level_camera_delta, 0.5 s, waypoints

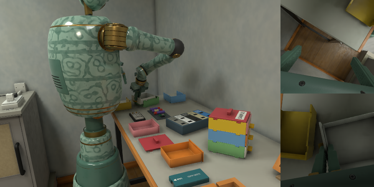R -44 390 1373, -24 91 35, 82 0 57, 6. L -182 339 1608, 21 94 -27, -81 1 -59, 110. Base. Camera 454, -1 25 97, 100 6 0

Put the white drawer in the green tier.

R508521506497500498494 L500500500 B500500500
